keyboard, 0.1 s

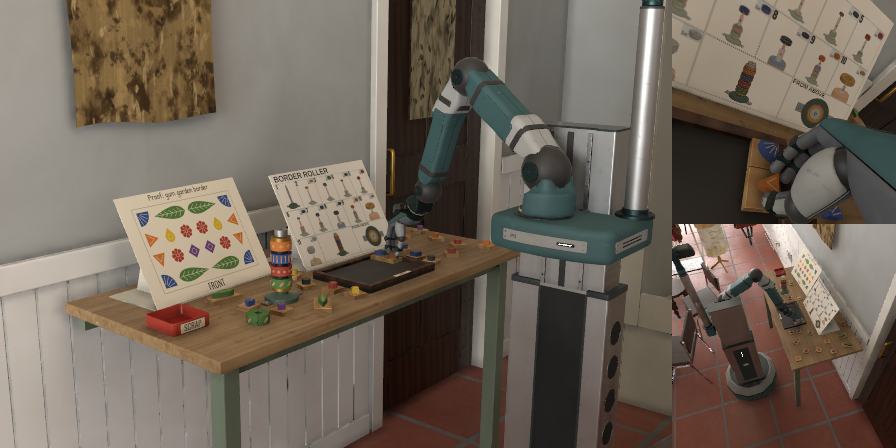R 174 633 2378, -14 99 -6, -37 0 93, 20, tips 15 28 124, 24 64 125, 7 63 125. Base. Camera 674, 0 23 97, 100 0 0

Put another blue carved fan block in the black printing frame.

> r4 x1
